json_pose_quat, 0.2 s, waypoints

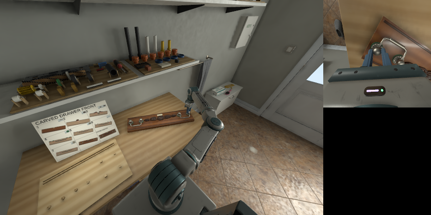R 362 -589 61, 0 1 -100, -9 100 1, 24. Base. Camera -14 94 764, 55 -50 -67, -67 -74 0
{"arm": {"position": [0.362, -0.589, 0.061], "rotation": [0.001, 0.044, -0.999, -0.003], "gripper": 0.024}, "base": [0.000, 0.000, 0.000]}

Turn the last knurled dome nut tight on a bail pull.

{"arm": {"gripper": 0.034}}
